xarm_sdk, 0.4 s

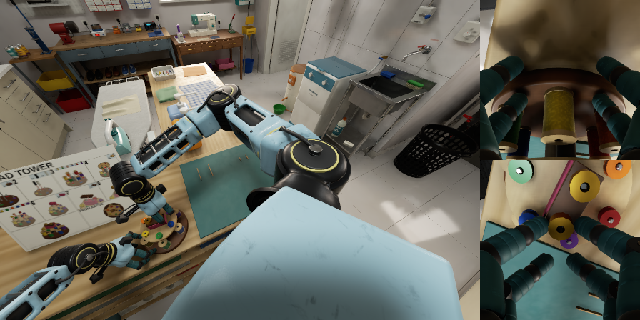R 434 -115 132, 0 -1 -100, 99 -14 0, 19, tips 19 -16 131, 19 19 131, -19 14 131, -19 -14 130. L 458 6 26, -3 -35 -94, 99 -10 0, 60, tips 19 38 131, 19 -38 131, -19 -38 131, -19 39 131. Base. Head -60 50. Camera 91 -66 684, 32 -55 -77, -86 -51 0
right.set_servo_cartesian([433.8, -114.8, 132.2, -180.0, 0.4, 81.9])
right.set_gripper_position(148)
right.move_thumb(18.6, -16.3, 130.7)
right.move_index(18.6, 19.4, 130.6)
right.move_middle(-18.6, 13.7, 130.7)
right.move_ring(-18.6, -13.6, 130.1)
left.set_servo_cartesian([457.6, 5.8, 26.1, 179.9, 20.7, 84.1])
left.set_gripper_position(453)
left.move_thumb(18.6, 37.7, 131.2)
left.move_index(18.6, -37.9, 131.0)
left.move_middle(-18.6, -38.5, 130.9)
left.move_ring(-18.6, 38.8, 131.1)
base.move(0.0, 0.0, 0.0)
head.move(-59.7, 50.5)

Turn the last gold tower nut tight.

right.set_servo_cartesian([423.1, -110.0, 131.7, -179.9, 0.5, 42.8])
right.set_gripper_position(0)
right.move_thumb(18.7, -5.2, 125.9)
right.move_index(18.6, -1.0, 122.6)
right.move_middle(-18.6, -5.0, 121.9)
right.move_ring(-18.6, 5.3, 122.2)
left.set_servo_cartesian([456.7, 6.4, 19.7, 180.0, 20.0, 84.1])
left.set_gripper_position(457)
left.move_thumb(18.6, 38.0, 131.2)
left.move_index(18.6, -38.3, 131.1)
left.move_middle(-18.6, -32.5, 131.9)
left.move_ring(-18.6, 32.5, 131.2)
head.move(-59.6, 50.5)
